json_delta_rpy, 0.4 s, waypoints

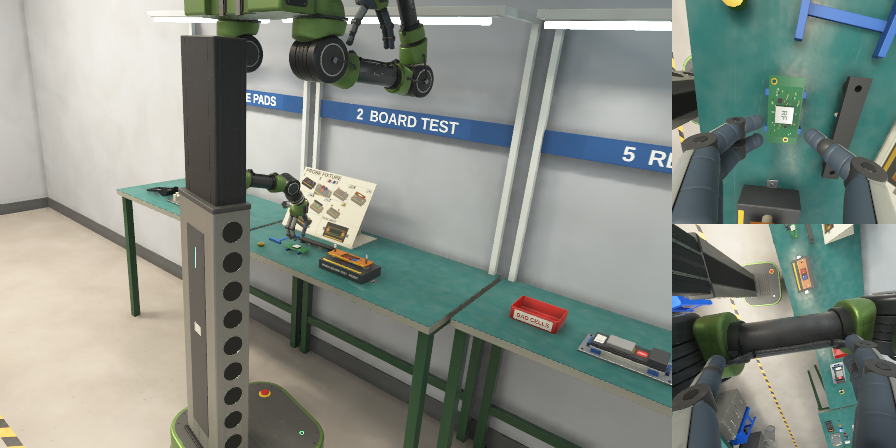R 266 -212 1620, 0 0 -100, 100 0 0, 126, tips 0 -75 146, 12 74 147, -12 74 147. L 365 250 873, 0 -1 -100, 96 26 0, 44, tips 0 31 145, 12 -30 146, -12 -30 146. Base. Camera -719 -1320 1572, 60 73 -32, 79 -61 6

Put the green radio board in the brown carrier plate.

{"right": {"position": {"x": 0.0, "y": -0.1, "z": 0.0}, "rotation": {"roll": 0.1, "pitch": 0.0, "yaw": 0.0}}, "left": {"position": {"x": -0.7, "y": 3.4, "z": -44.7}, "rotation": {"roll": 0.3, "pitch": 0.0, "yaw": 0.2}, "thumb": {"thumb_x": 0.0, "thumb_y": 0.4, "thumb_z": 0.2}, "index": {"index_x": 0.0, "index_y": -0.2, "index_z": 0.3}, "middle": {"middle_x": 0.0, "middle_y": -0.2, "middle_z": 0.3}}, "base": {"forward": -0.3, "left": 0.2, "turn_left": 0.0}}
